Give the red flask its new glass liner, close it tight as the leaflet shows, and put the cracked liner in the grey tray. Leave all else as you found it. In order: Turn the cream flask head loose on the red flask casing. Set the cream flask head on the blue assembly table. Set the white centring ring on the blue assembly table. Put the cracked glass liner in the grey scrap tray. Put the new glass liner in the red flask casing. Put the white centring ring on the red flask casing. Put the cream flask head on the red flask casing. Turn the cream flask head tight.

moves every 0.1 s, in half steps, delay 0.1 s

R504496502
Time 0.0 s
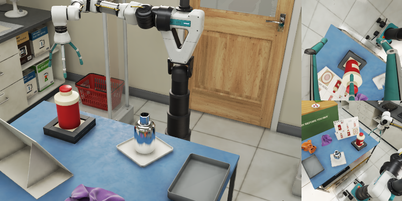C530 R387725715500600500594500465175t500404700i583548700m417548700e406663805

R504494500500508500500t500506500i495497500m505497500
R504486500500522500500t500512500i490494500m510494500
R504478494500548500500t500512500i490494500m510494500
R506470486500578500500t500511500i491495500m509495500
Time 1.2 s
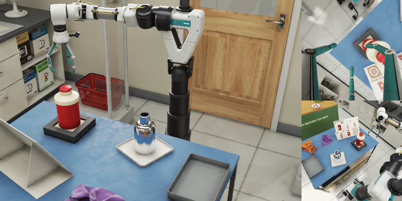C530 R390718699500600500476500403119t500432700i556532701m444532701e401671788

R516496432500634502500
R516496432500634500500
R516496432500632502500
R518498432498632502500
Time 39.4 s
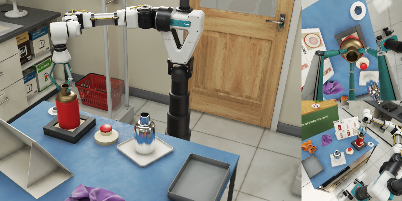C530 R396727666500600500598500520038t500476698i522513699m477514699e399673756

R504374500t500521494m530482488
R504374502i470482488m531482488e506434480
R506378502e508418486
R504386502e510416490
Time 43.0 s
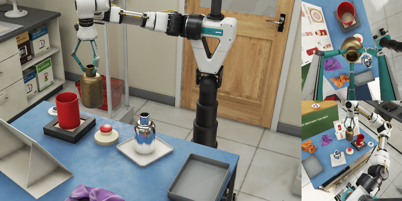C530 R434689637500600500598500519039t500475698i522513699m477514699e439652721

R600494456e514470468
R618494446e518466460
R626494442t500520494i471484488m531483487e522464450
R630494442e524472442
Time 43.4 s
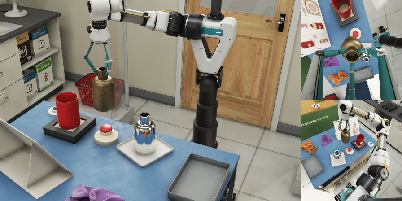C530 R450689629500600500598500519039t500475698i522513699m477514699e441646716

R630496442e528476436
R630496442t500521494i469483488m532482487e532478430
R630496442e536478430
R630494442e540478426
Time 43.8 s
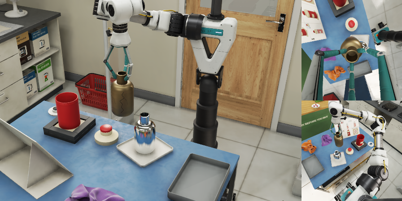C530 R471689619500600501598500519038t500475698i522513699m477514699e446641705

R630496442e544482426
R628496444e550482424
R628496442e556482422
R628494442e562482422
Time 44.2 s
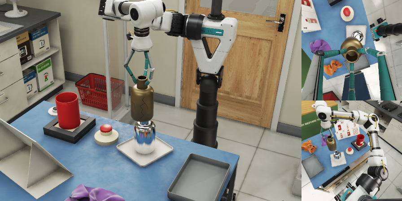C530 R493689608500600501598500519038t500475698i522513699m477514699e455637691

R630494442i470483488m532483487e568484422
R630496442e574488422
R630498442e580490424
R628502444498500500500e584494426
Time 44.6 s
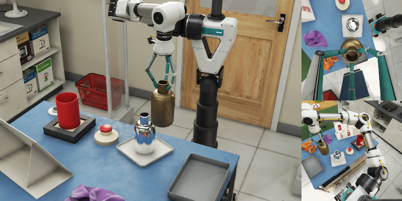C530 R514689598500600501598500519038t500475698i522513699m477514699e467633677

R628510444e586498430
R624524444e586508432
R620540446e586518434
R610560450e578530440
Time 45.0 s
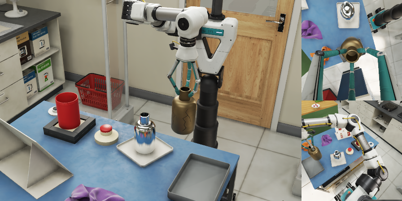C530 R536692588500600501598500519038t500475698i522513699m477514699e482632664

R598578456e568540446
R580598466e550550454
R564612474e534566460
R544620482
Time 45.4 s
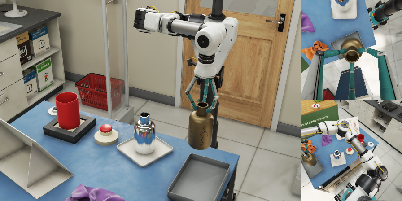C530 R552706580499600501598500519038t500475698i522513699m477514699e495638654

R530620490
R516600496
R510572500
R506538502
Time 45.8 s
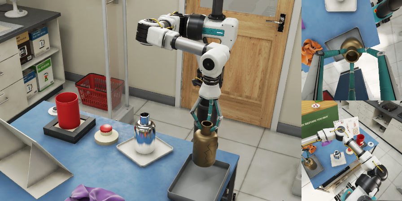C530 R556726578500600500598500519038t500475698i522513699m477514699e498650649

hold
hold
hold
R502506502
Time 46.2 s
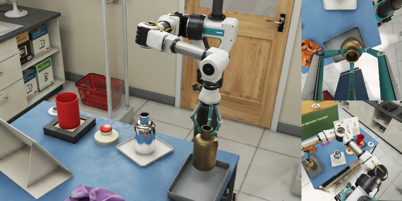C530 R556730578500600500598500519038t500475698i522513699m477514699e497653649

R504518502
R504538502
R504550500e500526496
R502552502e500524496
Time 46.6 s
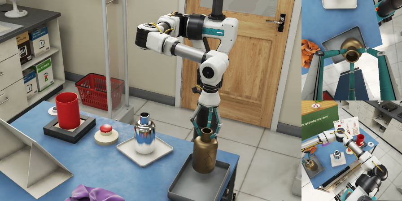C530 R557734578500600500598500519038t500475698i522513699m477514699e497655648

R502544502
R502532502
R504520502
R504510502
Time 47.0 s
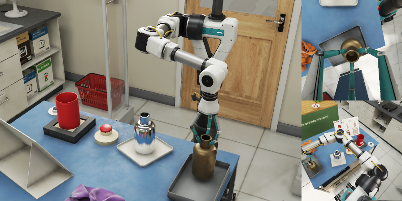C530 R556742578500600500598500519038t500475698i522513699m477514699e497658648

hold
hold
hold
Rt500520494i469484488m531482487
hold
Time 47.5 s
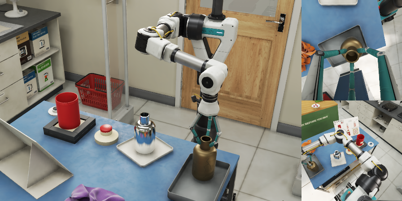C530 R557743578500600500598500519038t500475698i522513699m477514699e497659648

R502498502
Rt500521494m532482486
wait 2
R502500502t500511498i484491495m517491495
Rt500500499i500500501m500500501
R504500502500498500500t500499500i501501500m499501500
R504498502t500499500i501501500m499501500
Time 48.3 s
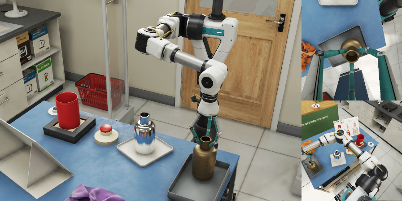C530 R556743578500600500598500519041t500474698i523514700m475514699e497659648

R504486502t500499500i501501499m499501499
R502468502500502500500t500498500i502501500m499501500
R500440504t500490500i508504500m493504500
R494422510t500490501i508504501
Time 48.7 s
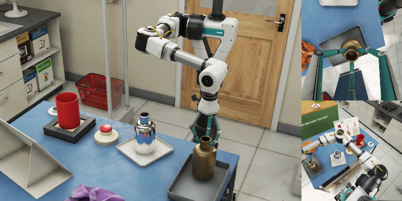C530 R556740578500600500598500520046t500471698i525515699m474516699e497659648

R472432524i507503500e466464522
R446456542m498501500e440470534
R422478560i501501500e414482548
R406490572e400490560
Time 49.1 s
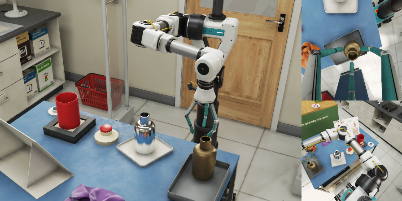C530 R551730583500600500598500519063t500462699i533519699m468519699e492653651

R398496578e396496568
R396498578e400498574
R398498578e404500580
R398498578e410502584
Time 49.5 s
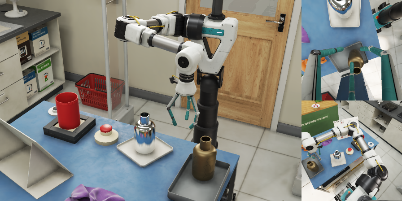C530 R533730595500600499598500519063t500462699i533519700m468519699e474651663

R398498580e414502590
R398498580
R398498578
R400498578
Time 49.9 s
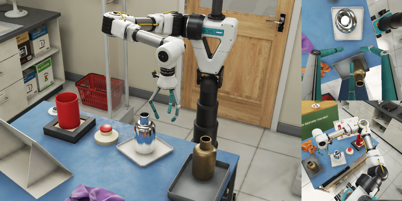C530 R514730608500600499598500519063t500462699i533519700m468519699e458651678

R402498574
R410498570e448508596
R432500554e462508576
R458504536
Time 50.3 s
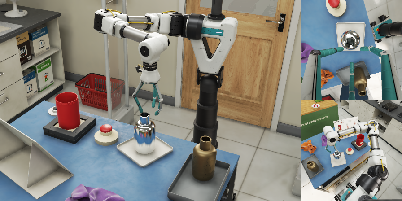C530 R497730621500600499598500519063t500462699i533519700m468519699e447653695

R482506518
hold
hold
hold
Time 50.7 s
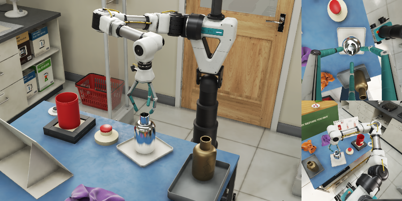C530 R493731624500600500598500519063t500462699i533519700m468519699e444654701

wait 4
R502496502
hold
R502496500
hold
hold
hold
R502508502t500502500i498499500m501499500
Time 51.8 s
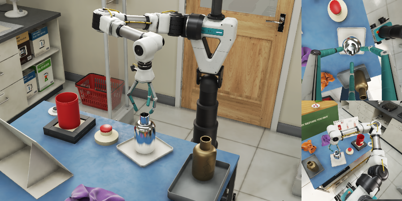C530 R493731624500600500598500519063t500462699i533519700m468519699e444654701

R500520504t500508499i490494498m509494499
R500542504t500501500i498499500m501499500
R500556504t500499501m499501501
R500556502t500497501i504502501
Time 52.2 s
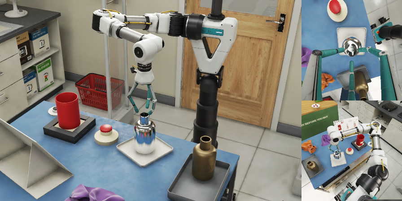C530 R493734624500600500598500519051t500467699i527516699m473516699e444656701

R502544502
R504524502
R504510502
hold
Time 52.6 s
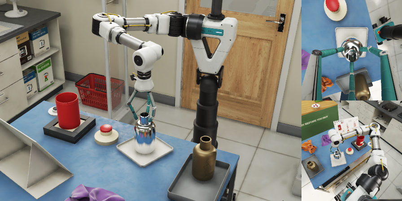C530 R492742624500600500598500519059t500464700i530518699m469518700e443660701

hold
hold
Rt500505500i496497500m505497500
hold
Rt500506500i496498500m505497500
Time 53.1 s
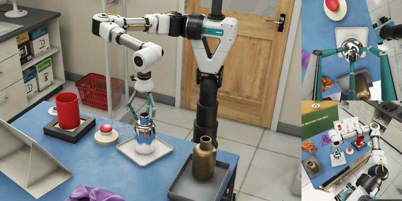C530 R492743624500600500598500519053t500467700i529516699m472517700e443660701

Rt500506500i496498500m505497500
R502498502500502500500t500502500i498499500m502499500
Rt500511497i485491496m515491496
Rt500521493i472484490m528484489
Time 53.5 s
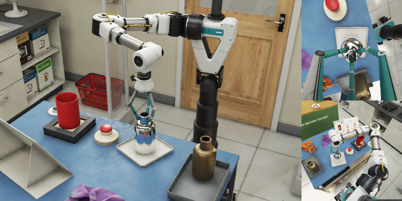C530 R492743624500600500598500519044t500472700i525514700m475514700e443660701

R504494502t500525491i468482487m533481486
R504480500t500522493i470484489m531483488
R504460500500498502500t500520494i471485489m529483488e500480506
R504426500m530482488e502464508
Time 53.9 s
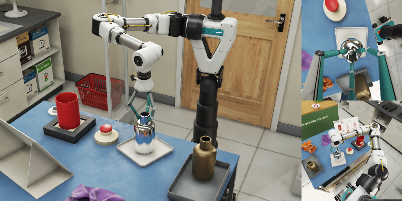C530 R492742624500600500598500518039t500476698i524513699m477514699e443660701

R504396502t500519494m529482488e504454510
R500374504e502450518
R494364506e504450518
R482364510t500520494i469485489m531482488e502450526
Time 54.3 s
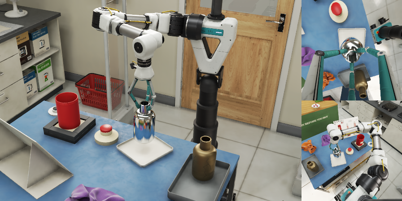C530 R492725624500600500598500519039t500476698i524513699m477514699e444653702

R470368516e500456532
R450378526e494466544
R434390534e490478552
R416408542t500519494i470486488m530483488e484492562
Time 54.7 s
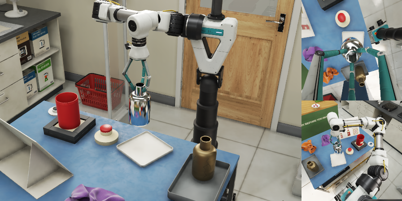C530 R486704627500600500598500519039t500476698i523513699m477514699e444645706

R402426546e482502566
R390448550e480512570
R384464552i469486488m531482487e480520572
R382480556t500520494i468485488m533482487e482526568
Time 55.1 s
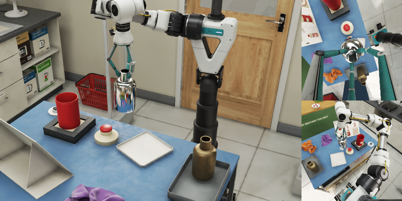C530 R468692635500600500598500519039t500476698i523513699m477514699e441644717

R382488556e484530568
R382492556e486532564
R380494556m532483487e488532558
R380496556e490530550
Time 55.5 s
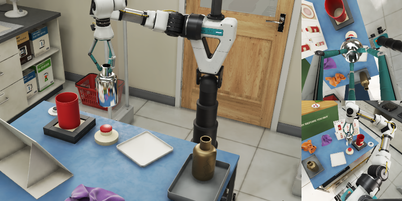C530 R447691644500600500598500519039t500476698i523513699m477514699e439649729

R380496556t500519494i469486488m531483487e494524548
R382496556
R382494556
R382496556t500520495i468486488m533482487
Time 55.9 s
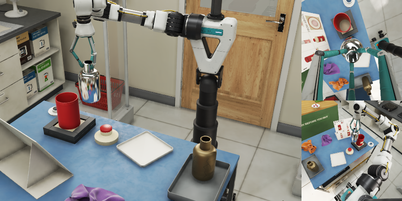C530 R425691653500600500598500519039t500476698i523513699m476514699e437653737

R382496556t500520494i467485487m534482486
R386496554
R396496550i469486488m532483487e500502506
R424502538
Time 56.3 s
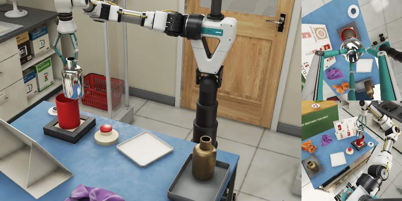C530 R405691662501600500598499519039t500476698i523514699m476514699e437655740

R454508524t500519495m532484488
R482506512
hold
R504496502t500518495i470487489m531484488
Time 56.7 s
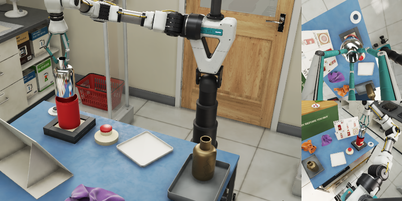C530 R396693666500600500598500519039t500476698i523514699m476514699e437656741

hold
Rt500517495i471488489m530485488
hold
hold
Ri470487489m532485488
hold
hold
R506494502
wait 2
R506502498
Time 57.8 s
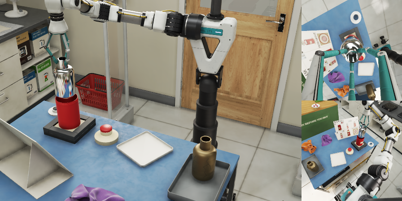C530 R396693666500600500598500519039t500476698i523514699m476514699e437656741

R506512496
R506524498
R504532500i469488489m531485488
R504536502
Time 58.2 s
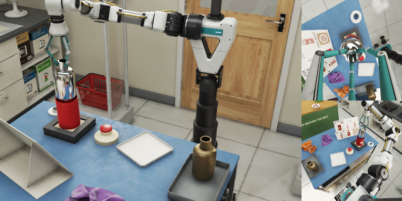C530 R396696665500600500598500519039t500476698i523514699m476514699e437657741

R504542502
R506558502
R504574502
R504588502
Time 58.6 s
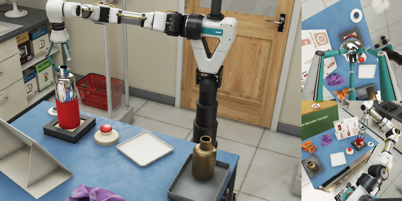C530 R396705665500600500598500519040t500476698i523514699m476514699e436660744

R504594502498500500500
R504598502
R504594502
R504578502
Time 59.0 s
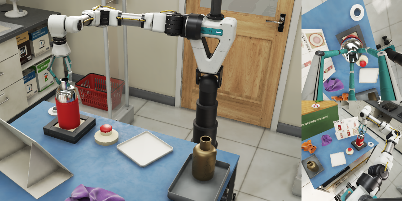C530 R396722665500600500598500519040t500476698i523514699m476514699e436664747

R504558502
R504538500t500516496m532486488
R506524502
R506512500
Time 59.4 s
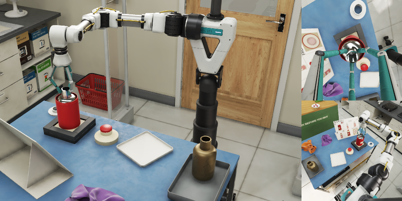C530 R396733665500600500598500519040t500476698i523514699m476514699e436667749

hold
Rt499515496i470489489m531486488
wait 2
R504496502t500508498i485494495m516493495
Rt500501500i500499500m500500501
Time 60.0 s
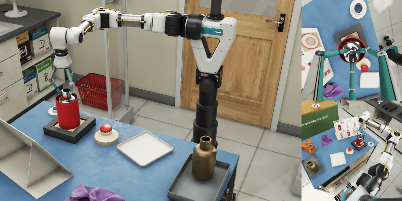C530 R396734665500600500598500519040t500475698i523515699m477514699e436668749

Rt500499500i501500500m499500500
Rt500498500i501500500m499501500
R504488502t500498500i501501500m499501500e500492494
R504474502t500498500i501501500m498501500
